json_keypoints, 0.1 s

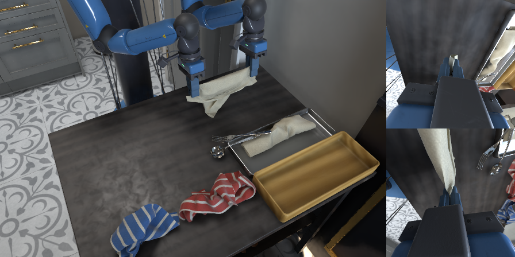R 445 54 113, 20 0 -98, 98 -1 20, 6. L 448 288 114, 20 -1 -98, 98 -1 20, 11. Base. Camera 1106 -290 790, -58 30 -76, 46 89 -1
{"right": {"points": [421.7, 53.8, 231.2, 432.2, 53.7, 110.9, 458.1, 53.6, 116.1]}, "left": {"points": [424.1, 289.1, 231.6, 462.6, 287.9, 116.9, 432.6, 288.1, 110.9]}, "base": [0.0, 0.0, 0.000]}

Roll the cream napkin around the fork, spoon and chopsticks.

{"right": {"points": [439.9, 53.9, 215.2, 443.3, 53.8, 94.6, 468.8, 53.6, 98.0]}, "left": {"points": [440.1, 288.0, 214.4, 471.7, 287.8, 97.7, 443.0, 288.1, 93.6]}, "base": [-0.1, 0.1, 0.000]}
